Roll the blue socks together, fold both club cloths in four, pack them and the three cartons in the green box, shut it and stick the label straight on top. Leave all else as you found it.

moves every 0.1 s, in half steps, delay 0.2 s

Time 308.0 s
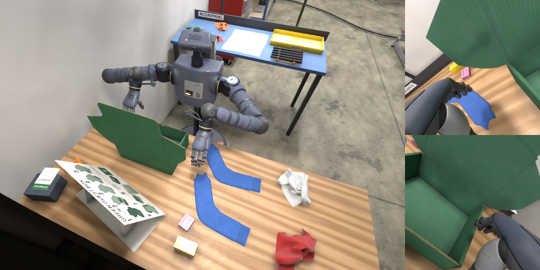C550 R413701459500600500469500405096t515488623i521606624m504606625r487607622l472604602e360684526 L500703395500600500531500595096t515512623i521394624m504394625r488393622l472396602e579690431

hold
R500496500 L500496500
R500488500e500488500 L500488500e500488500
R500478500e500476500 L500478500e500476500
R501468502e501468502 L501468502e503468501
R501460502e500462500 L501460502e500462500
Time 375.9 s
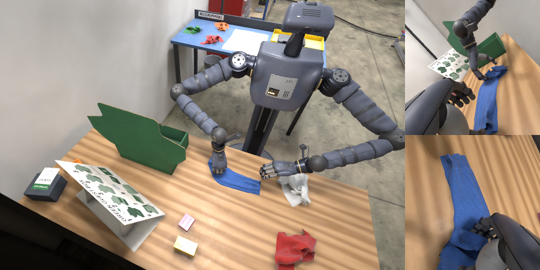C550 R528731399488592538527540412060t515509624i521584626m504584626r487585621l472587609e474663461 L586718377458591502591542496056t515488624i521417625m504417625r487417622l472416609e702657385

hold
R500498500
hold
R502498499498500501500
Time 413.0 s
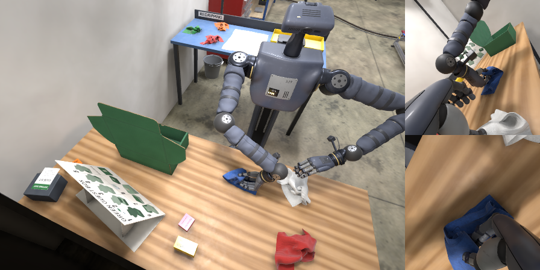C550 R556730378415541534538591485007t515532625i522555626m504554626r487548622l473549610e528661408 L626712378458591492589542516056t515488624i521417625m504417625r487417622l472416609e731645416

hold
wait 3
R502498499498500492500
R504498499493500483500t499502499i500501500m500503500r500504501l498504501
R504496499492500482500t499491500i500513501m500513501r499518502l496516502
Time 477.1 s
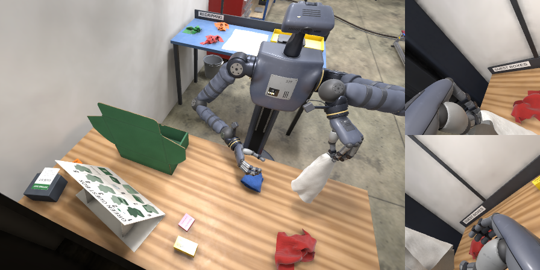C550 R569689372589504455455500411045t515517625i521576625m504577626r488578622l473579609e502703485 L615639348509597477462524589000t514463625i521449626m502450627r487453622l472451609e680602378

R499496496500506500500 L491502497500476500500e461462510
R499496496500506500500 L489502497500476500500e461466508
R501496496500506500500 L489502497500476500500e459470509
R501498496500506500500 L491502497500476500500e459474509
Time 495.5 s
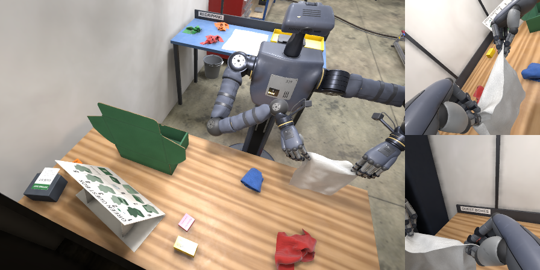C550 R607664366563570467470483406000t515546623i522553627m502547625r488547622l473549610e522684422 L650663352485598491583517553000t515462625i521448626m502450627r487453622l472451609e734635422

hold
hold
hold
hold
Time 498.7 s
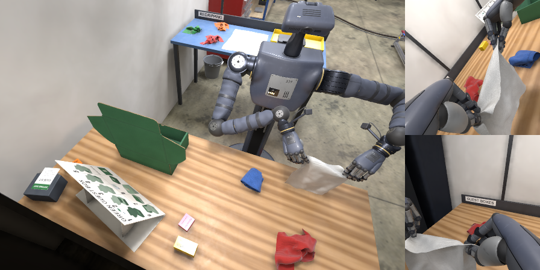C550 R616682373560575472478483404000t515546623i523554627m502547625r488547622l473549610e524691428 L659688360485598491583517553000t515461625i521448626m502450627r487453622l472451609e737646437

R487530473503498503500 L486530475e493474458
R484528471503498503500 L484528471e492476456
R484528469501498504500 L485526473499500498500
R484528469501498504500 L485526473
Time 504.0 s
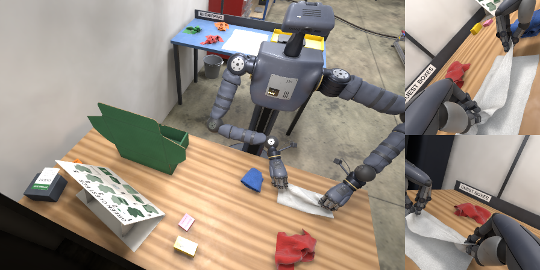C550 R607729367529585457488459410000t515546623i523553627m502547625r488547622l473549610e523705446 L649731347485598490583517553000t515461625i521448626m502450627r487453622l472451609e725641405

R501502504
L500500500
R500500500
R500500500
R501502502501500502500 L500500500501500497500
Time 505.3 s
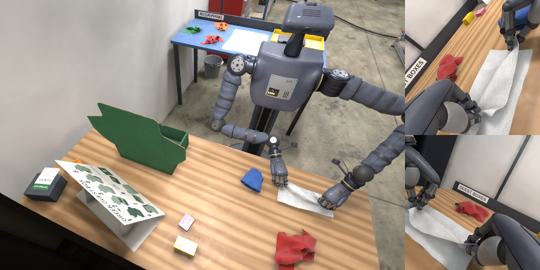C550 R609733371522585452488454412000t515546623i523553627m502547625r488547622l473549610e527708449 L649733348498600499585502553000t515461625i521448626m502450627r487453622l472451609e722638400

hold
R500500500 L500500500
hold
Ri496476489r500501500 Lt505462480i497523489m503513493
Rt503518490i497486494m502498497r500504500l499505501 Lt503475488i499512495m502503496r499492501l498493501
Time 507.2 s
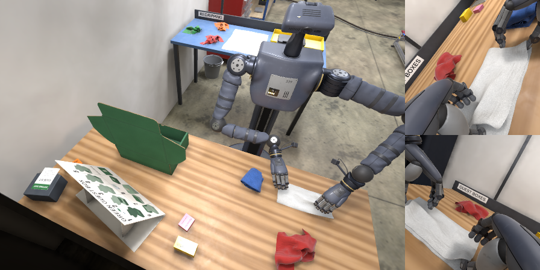C550 R609734372521585452488453412040t515519624i521575625m504575625r488575622l472577609e527708449 L650733349500600500585500553050t515486624i521421625m504420625r488420622l473418609e722639400

R504498526 L501504502500504500500e501508502
R504496526502500499500 L503504503500504500500
R504490524502498499500 L503504503500504500500
R504484520507496502500 L501504504500504500500
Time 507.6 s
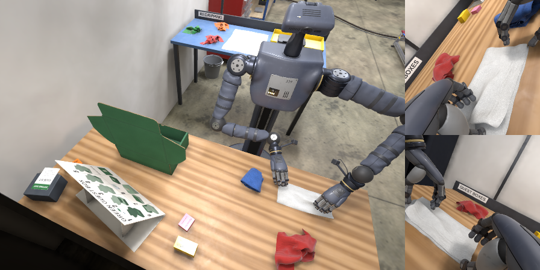C550 R610733377521585452488454412040t515519624i521575625m504575625r488575622l472577609e527709452 L650734349500600500586500551050t515486624i521421625m504420625r488420622l473418609e722641401

R504476513509496501500 L501504502500504500500
R502472508509496501500e496490482 L501506502500504500500
R502474506509494503500 L501506504500506500500
R502478506509496501500
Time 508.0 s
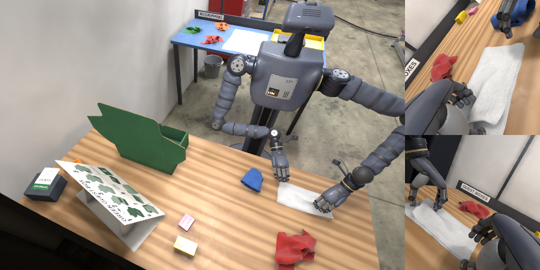C550 R611728380521588457491458410040t515519624i521575625m504575625r488575622l472577609e527708451 L650735350500600500588500548050t515486624i521421625m504420625r488420622l473418609e722641401

R502484506506498500500 L501502502500502500500
R501490504
hold
L500500500
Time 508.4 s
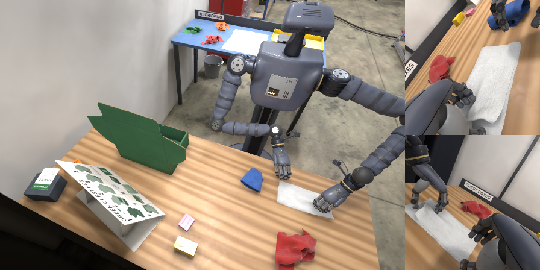C550 R611725382522590462493463408040t515519624i521575625m504575625r488575622l472577609e527707448 L651736350500600500589500546050t515486624i521421625m504420625r488420622l473418609e722641401

hold
Lt500496500i500504500m500503500r500504500l500503500
Lt500495500m500504500r500505500l500504500
Lt500495500i500504500m500504500r500505500
Lt500496500i500504501m499504501r500505500l500504500
Lt500496500i500504501m499504501r500505500l500504500
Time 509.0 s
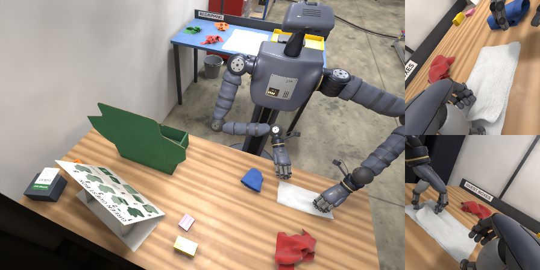C550 R611725382522590462493463408040t515519624i521575625m504575625r488575622l472577609e527707448 L651736350500600500589500546043t515482624i521424625m505423625r488424622l473421609e722641401

R500500500 Lt500496500i500504500m500504500r500505500l500504500
Lt500496500i500506500m500506500r500505500l500504500
Lt500496500i500506500m500506500r500505500l500504500
R500500500 Lt500496500i500505500m500505500r500505500l500504500
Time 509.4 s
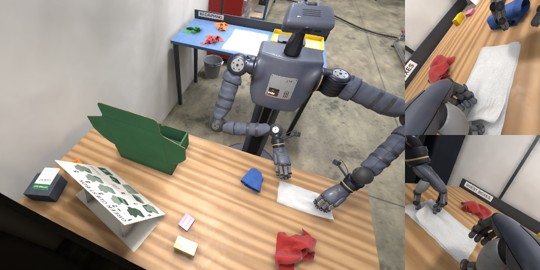C550 R611725382522590462493463408040t515519624i521575625m504575625r488575622l472577609e527707448 L651736350500600500589500546034t515478624i521429625m504428625r488430622l473425609e722641401

Lt500496500i500506500m500506500r500505500l500504500
Lt500496500i500506500m500506500r500505500l500505500
Lt500495500i500506500m500505500r500505500l500505500
Lt500495500i500506500m500506500r500505500l500505500
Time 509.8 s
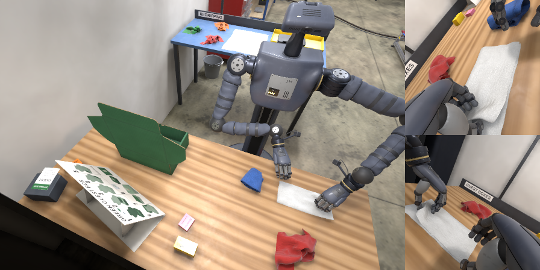C550 R611725382522590462493463408040t515519624i521575625m504575625r488575622l472577609e527707448 L651736350500600500589500546023t515473624i521436626m504435626r488436622l473430609e722641401

Lt500495500i500506500m500506500r500505500l500506500
Lt500495500i500506500m500506500r500505500l500506500
Lt500495500i500507500m500506500r500505500l500506500
Lt500495500i500507500m500506500r500505500l500506500
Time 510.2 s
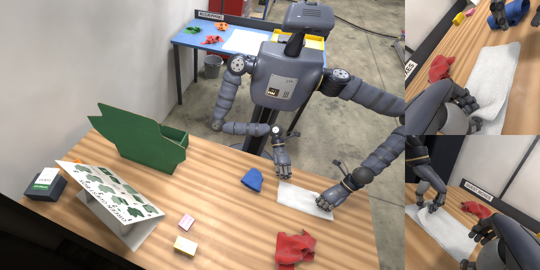C550 R611725382522590462493463408040t515519624i521575625m504575625r488575622l472577609e527707448 L651736350500600500589500546010t515468625i521443626m504442626r488442622l472437609e722641401

Lt500495500i500507499m500506500r500505500l500506500
Lt500495500i500506498m500506499r500505500l500506500
Lt500493499m500506499r500505500l500506500
Lt500491497i499505498m500504498r500504500l500506500
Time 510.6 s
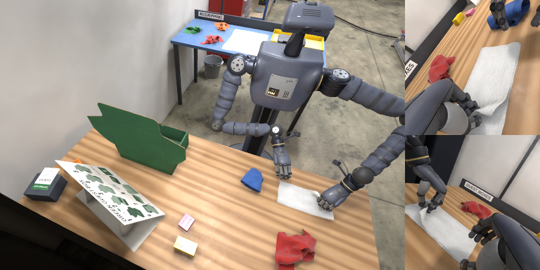C550 R611725382522590462493463408040t515519624i521575625m504575625r488575622l472577609e527707448 L651736350500600500589500546001t515464625i522449626m504448626r488447622l472444610e722641401

Lt502477491i498513495m501507496
Lt504465483i497520491m502511494
Lt505461479i496523489m502512493
hold
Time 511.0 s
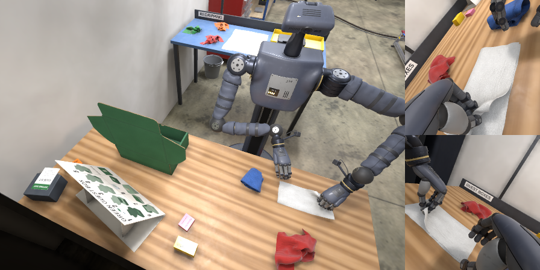C550 R611725382522590462493463408040t515519624i521575625m504575625r488575622l472577609e527707448 L651736350500600500589500546000t516464625i522450626m504450626r488452622l472451610e722641401

hold
Lt505460479m503511494
hold
hold
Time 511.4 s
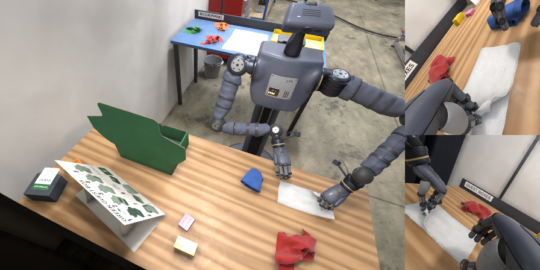C550 R611725382522590462493463408040t515519624i521575625m504575625r488575622l472577609e527707448 L651736350500600500589500546000t515464625i522450625m502451626r488453622l472451610e722641401

L497494499501500497500
L495488497504500492500
L490482495506500487500
L487478492509500482500
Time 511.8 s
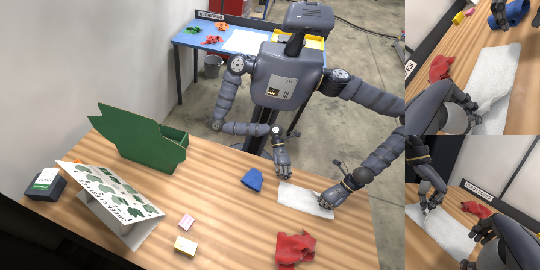C550 R611725382522590462493463408040t515519624i521575625m504575625r488575622l472577609e527707448 L650735350503600501589497546000t515464625i522451625m503451626r488453622l472451610e722641400

L485476492510500480500
L486476490510500478500
L484478490510500478500
L482482489510500480500
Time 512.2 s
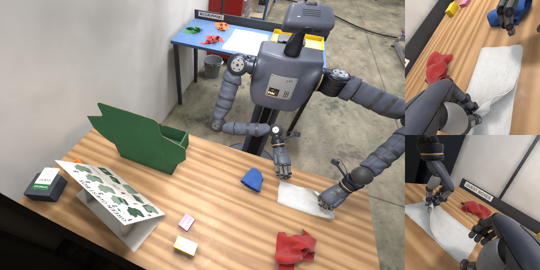C550 R611725382522590462493463408040t515519624i521575625m504575625r488575622l472577609e527707448 L648730348517598509587481545000t515464625i522451625m503451626r488453622l472451610e717638394

L481486487510500480500
L481488487510502480500e455484460
L484490490509500482500e458484467
L487492494506500487500
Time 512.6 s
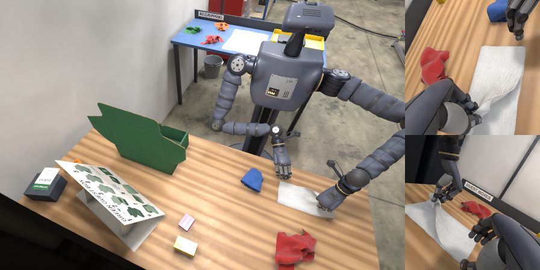C550 R611725382522590462493463408040t515519624i521575625m504575625r488575622l472577609e527707449 L645726346532593516583464543000t515464625i522451625m503451626r488453622l472451610e708635386

hold
L499498498501500497500
hold
hold
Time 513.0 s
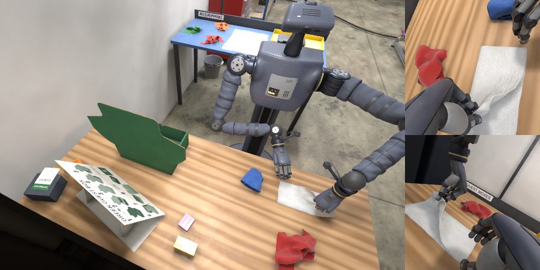C550 R611725382522590462493463408040t515519624i521575625m504575625r488575622l472577609e527707449 L643725345537591519581458542000t515464625i522451625m503451626r488453622l472451610e704634383

L498504501
L498510501
L497516499499500503500
L497520499
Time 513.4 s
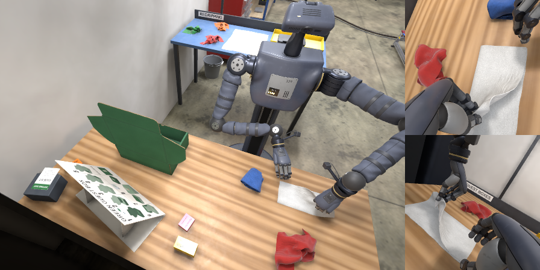C550 R611725382522590462493463408040t515519624i521575625m504575625r488575622l472577609e527707449 L643726345538591519581458542000t515464625i522451625m503451626r488453622l472451610e704634382

L497520497499500503500
L494520496497500503500
L490518495496500508500
L486512494495500510500
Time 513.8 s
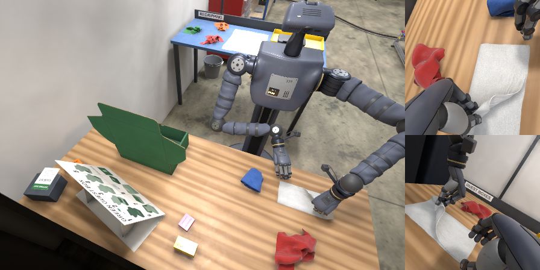C550 R611725382522590462493463408040t515519624i521575625m504575625r488575622l472577609e527707449 L642731344536592518581460542000t515464625i522451625m503451626r488453622l472451610e703637382

L487510494493500511500
L487510492494500513500
L487508494495500510500
L492506496496500508500
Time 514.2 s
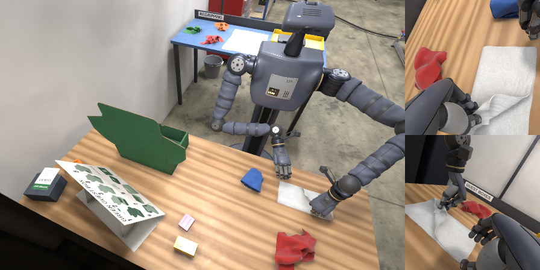C550 R611725382522590462493463408040t515519624i521575625m504575625r488575622l472577609e527707449 L639734342528595514584469544000t515464625i522450625m503450626r488453622l472451610e703639382

L495502497
hold
L500500500
hold
hold
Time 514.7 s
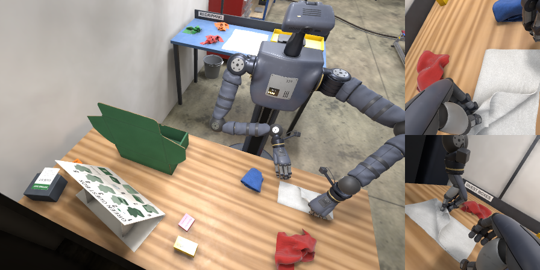C550 R611725382522590462493463408040t515519624i521575625m504575625r488575622l472577609e527707449 L638734342524596512585473544000t515464625i522450625m503450626r488453622l472451610e704640382

L505500503
L511500507
L514502512
L519502513
L521502514
L521500514
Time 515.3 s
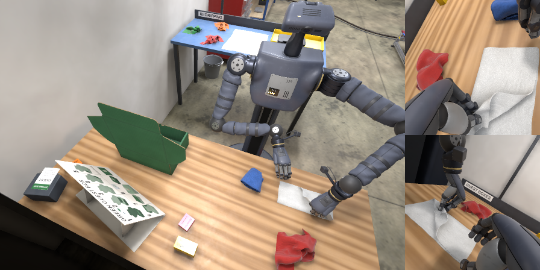C550 R611725382522590462493463408040t515519624i521575625m504575625r488575622l472577609e527707449 L640735343524596512585473544000t515464625i522450625m503450626r488453622l472451610e706640385

L521500514499500503500
L523500512
L523502514499500504500e523494520
L521502514497500505500
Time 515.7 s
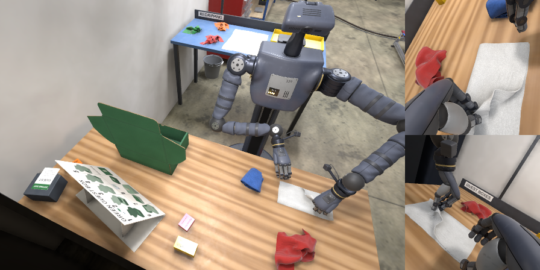C550 R611725382522590462493463408040t515519624i521575625m504575625r488575622l472577609e527707449 L645735346523597512586474545000t515464625i522450625m503450626r488453622l472451610e711640389

L523500512497500505500
L523500514497500505500
L518502511
L513502506
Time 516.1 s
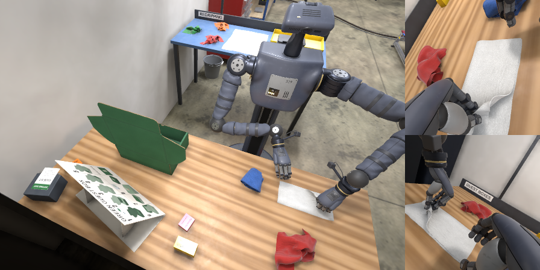C550 R611725382522590462493463408040t515519624i521575625m504575625r488575622l472577609e527707448 L650735349520598510587478545000t515464625i522450625m503450626r488453622l472451610e716639394

L506500504501500502500
hold
hold
hold
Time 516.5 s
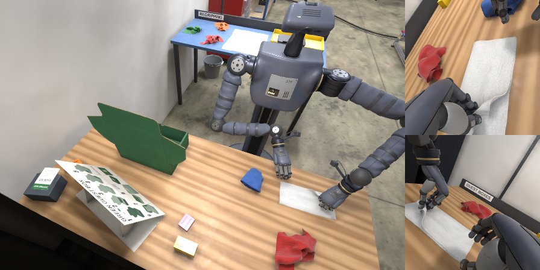C550 R611725382522590462493463408040t515519624i521575625m504575625r488575622l472577609e527707448 L652735351518598510587479545000t515464625i522450625m503450626r488453622l472451610e718640395

L500500500497502503500
L500502500496504508500
L503504501495506512500
L503504503493506517500
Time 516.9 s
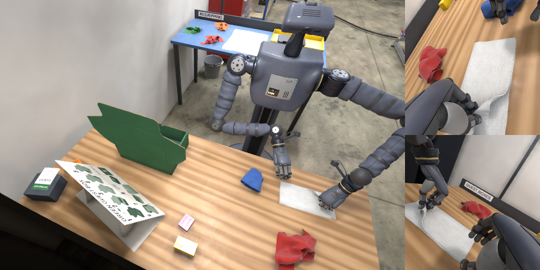C550 R611725382522590462493463408040t515519624i521575625m504575625r488575622l472577609e527707448 L652736351517598508588482544000t515464625i522450625m503450626r488453622l472451610e718640396

L503504503492508520500
L503504503491508518500
L503504501494506513500
L503504501495504510500
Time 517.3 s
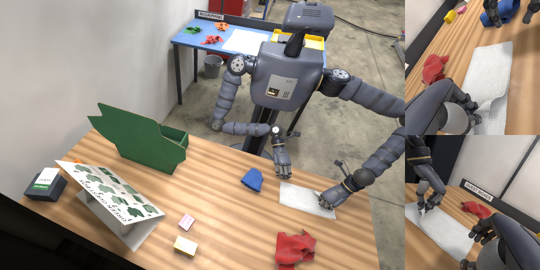C550 R611725382522590462493463408040t515519624i521575625m504575625r488575622l472577609e527707448 L652737351503600501592497539000t516463625i522450625m503450626r488453622l472451610e722642401

hold
L500500500
hold
hold
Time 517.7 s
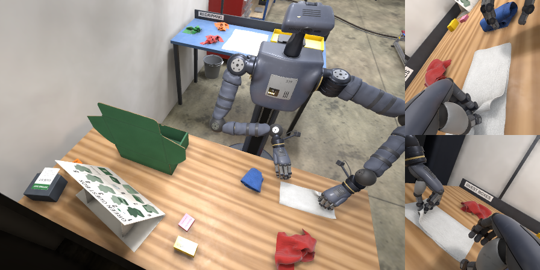C550 R611725382522590462493463408040t515519624i521575625m504575625r488575622l472577609e527707448 L652737351498600499593502538000t516463625i522450625m503450626r488453622l472451610e723643402

L503500501t504465483i497518491m502508495r499497500l500497500
L505500503t501487494i499497500m501493499r499489501l498486502
L505500503t500513500i500479501m500480501r498470502l499474501
L505500503t499524500i500472499m500469501r500470501l500473500
L506500504t499529501i499470499m500475499r501480499l502484499
L508500504t500516500i499486499m501487499r502492498l502492499
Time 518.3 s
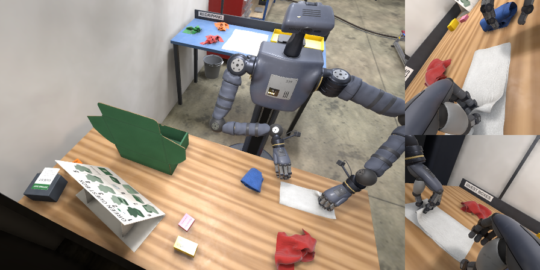C550 R611725382522590462493463408040t515519624i521575625m504575625r488575622l472577609e527707448 L653737351498600499593502538010t516464624i522440626m504438626r486434624l470433611e724643403

L507500502i500497500m500497499l501495499
L505500503m500501500r500499499
L505500503t500499500
L505500503
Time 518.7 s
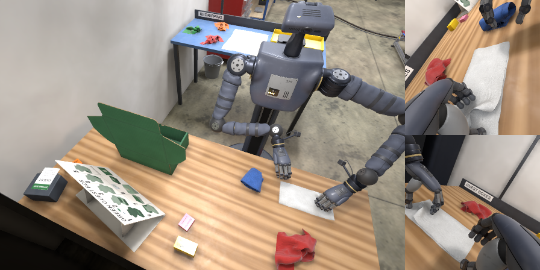C550 R611725382522590462493463408040t515519624i521575625m504575625r488575622l472577609e527707448 L655737352499600499593502538052t515487624i521420626m504420625r488420622l472420610e724643404

L505500503
L505500503
L507498502
L507498502
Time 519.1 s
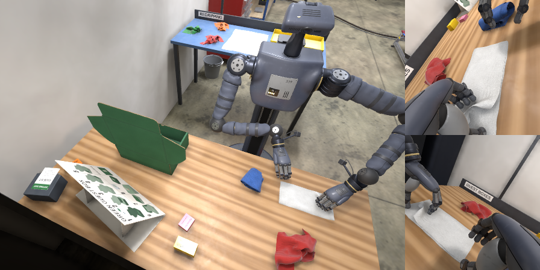C550 R611725382522590462493463408040t515519624i521575625m504575625r488575622l472577609e527707448 L656737352499600499593502538050t515486624i521421626m504420625r487420621l472418609e725643405

L505500503
L505500503
L505500503
L505500503
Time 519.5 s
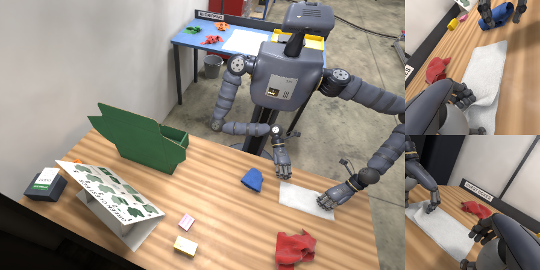C550 R611725382522590462493463408040t515519624i521575625m504575625r488575622l472577609e527707448 L657737353498600499593502538050t515486624i521421626m504420625r487420621l472418609e726643406

hold
hold
hold
L498498501t500491500i500509500m500509500r500508500l500507500
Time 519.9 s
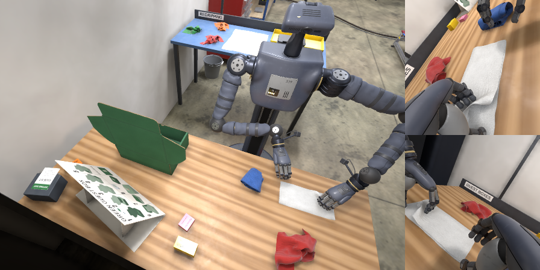C550 R611725382522590462493463408040t515519624i521575625m504575625r488575622l472577609e527707448 L658737353498600499593502538050t515486624i521421626m504420625r487420621l472418609e726643407

L497496499501500502500t500488500i500512500m500512500r500512500l500511500
L496492499499500503500t500488500i500513500m500512500r500512500l500511500
L493492498499500503500t500489500i500509500m500511500r500511500l500511500
L489496497499500503500t500497500i500506500m500505500r500505500l500505500
L487500498t500496500i500504500m500505500r500505500l500506500
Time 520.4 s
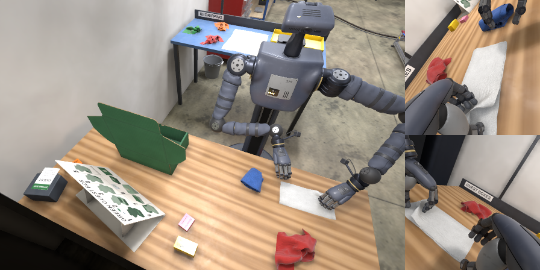C550 R611725382522590462493463408040t515519624i521575625m504575625r488575622l472577609e527707448 L658736353497600499593503538029t515476625i521432626m504431626r487431621l472428610e726643407

L487500498499502503500t500495498i500504499m500502499r500506500l500507500
L487500498t501482495i499510497m500506498r500507500l500507500
L489500497t500498499i500503499m500501499r500502500l500502500
L488498495499500503500t501492498i500505499m500503500r500503500l501503500
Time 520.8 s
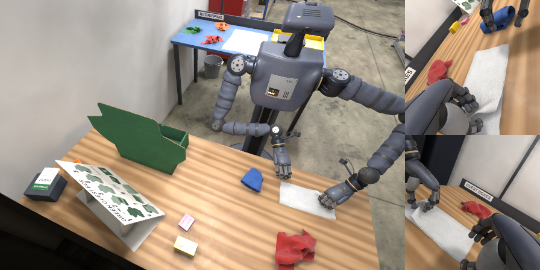C550 R611725382522590462493463408040t515519624i521575625m504575625r488575622l472577609e527707448 L655736352496600498593505537014t515468624i521439625m504438625r487440622l472438610e725643405

L488500495t501489496i500507498m500504499r500503500l500503500
L487500498t501491497i499505498m500503499
L489500499501502502500t500497499i499503499r500503500l500503499
L493500498t500500501i500502500m500500501r500502500
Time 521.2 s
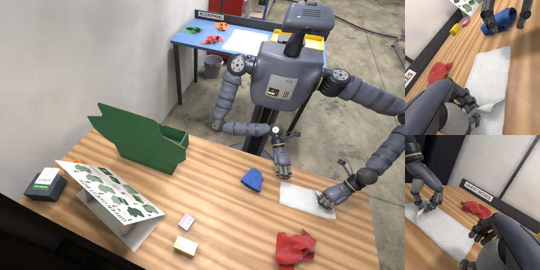C550 R611725382522590462493463408040t515519624i521575625m504575625r488575622l472577609e527707448 L652736352494600497593506537000t516459621i521445624m504443624r487444622l472442610e724644404

Lt500502501i500501500
Lt500503501m500499501
Lt500503501m500501500r500502500l500502500
Lt500503501i500500501
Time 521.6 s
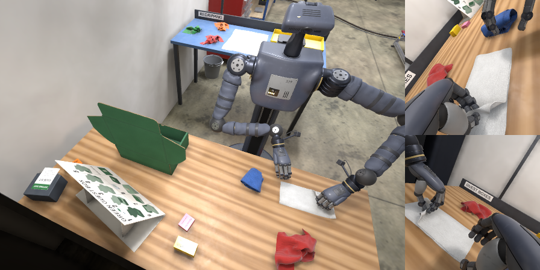C550 R611725382522590462493463408040t515519624i521575625m504575625r488575622l472577609e527707448 L651736351493600498593507536002t515461623i521445624m504442625r487447622l472445609e724644403

Lt500503501i500499501m500500501
hold
Lt500505501i500494500m500495500r500492500l500492501
L498502501m500496500l500491500
L498504501r500492500l500493500
L500506500r500496500l500496500
